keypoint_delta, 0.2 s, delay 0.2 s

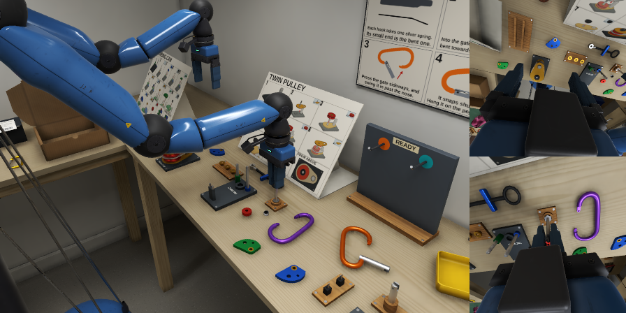R 94 569 851, 0 100 0, 56 0 -83, 13. L -110 381 1196, 0 100 0, 63 0 -78, 94. Base. Camera 652, -2 49 87, 100 4 0

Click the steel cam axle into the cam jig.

R500495500508501489493501511 L500500500
